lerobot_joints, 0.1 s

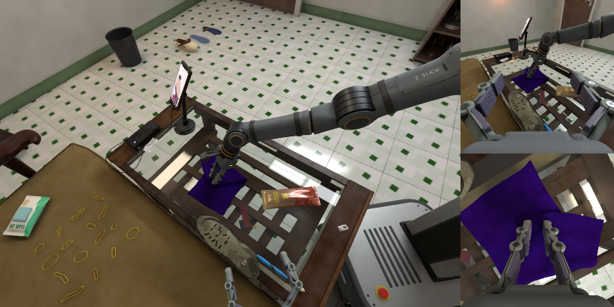R joints 44 14 28 26 -49 -35, 686 -332 26, 44 11 -89, 25 -97 0, 20. L joints 34 2 55 88 -85 91, 606 9 258, 10 -99 -7, -99 -11 4, 106. Torso joints 469. Camera 640 84 773, -3 -57 -82, -99 14 -6
{"right_j1.pos": 43.9, "right_j2.pos": 13.8, "right_j3.pos": 27.8, "right_j4.pos": 26.5, "right_j5.pos": -49.2, "right_j6.pos": -35.2, "right_grip.pos": 19, "left_j1.pos": 33.6, "left_j2.pos": 2.1, "left_j3.pos": 55.4, "left_j4.pos": 87.8, "left_j5.pos": -85.2, "left_j6.pos": 91.4, "left_grip.pos": 100, "t1.pos": 468.6}

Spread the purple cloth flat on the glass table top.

{"right_j1.pos": 42.7, "right_j2.pos": 13.9, "right_j3.pos": 30.3, "right_j4.pos": 26.1, "right_j5.pos": -50.5, "right_j6.pos": -34.3, "right_grip.pos": 19, "left_j1.pos": 33.7, "left_j2.pos": 2.1, "left_j3.pos": 55.5, "left_j4.pos": 87.8, "left_j5.pos": -85.2, "left_j6.pos": 91.5, "left_grip.pos": 100, "t1.pos": 468.2}
